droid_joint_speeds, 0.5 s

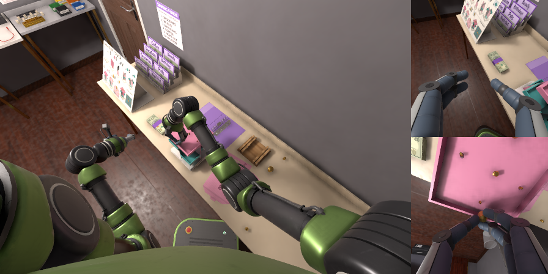R joints -37 27 80 29 -83 144, 491 168 241, -15 -4 -99, -19 -98 7, 0, tips 0 -8 144, 12 14 146, -12 4 146. L joints 43 -13 126 53 -89 61, 462 401 291, 67 24 -70, 34 -94 0, 40, tips 0 29 146, 12 -28 147, -12 -28 147. Torso joints 762. Base. Camera 100 7 971, 50 3 -87, 7 -100 0

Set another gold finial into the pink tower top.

[0.03, 0.08, -0.18, -0.02, 0.04, -0.07, 1.00, 0.000, 0.000, 0.000, 0.000, 0.000, 0.000, 0.000, 0.000, 0.000, 0.00, 0.00, 0.00, 0.00, 0.00, 0.00, 0.68, 0.000, 0.000, 0.000, 0.000, 0.000, 0.000, 0.000, 0.000, 0.000, 0.000, 0.000, 0.000, 0.000]
